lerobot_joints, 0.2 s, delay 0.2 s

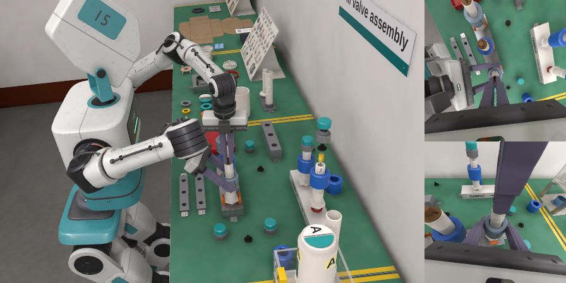R joints 114 14 -117 133 -122 92 -44, 441 -102 127, 72 -19 -67, -26 -97 0, 55. L joints 123 -9 -108 66 129 -85 149, 434 -100 222, 0 0 -100, 99 -16 0, 6. Torso joints 289. Base. Camera 394 -1103 994, 0 82 -57, 99 -5 -8
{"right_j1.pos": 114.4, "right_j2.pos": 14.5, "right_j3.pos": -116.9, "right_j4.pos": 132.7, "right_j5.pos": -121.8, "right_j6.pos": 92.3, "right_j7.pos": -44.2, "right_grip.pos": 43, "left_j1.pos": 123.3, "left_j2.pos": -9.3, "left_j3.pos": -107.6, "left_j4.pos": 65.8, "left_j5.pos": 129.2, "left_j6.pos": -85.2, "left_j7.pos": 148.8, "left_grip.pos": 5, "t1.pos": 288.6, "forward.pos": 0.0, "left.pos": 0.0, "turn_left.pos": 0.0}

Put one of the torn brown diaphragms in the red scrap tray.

{"right_j1.pos": 114.3, "right_j2.pos": 14.5, "right_j3.pos": -117.1, "right_j4.pos": 132.7, "right_j5.pos": -121.9, "right_j6.pos": 92.2, "right_j7.pos": -44.2, "right_grip.pos": 37, "left_j1.pos": 124.4, "left_j2.pos": -9.5, "left_j3.pos": -106.3, "left_j4.pos": 63.6, "left_j5.pos": 129.8, "left_j6.pos": -87.7, "left_j7.pos": 148.0, "left_grip.pos": 4, "t1.pos": 288.6, "forward.pos": 0.0, "left.pos": 0.0, "turn_left.pos": 0.0}
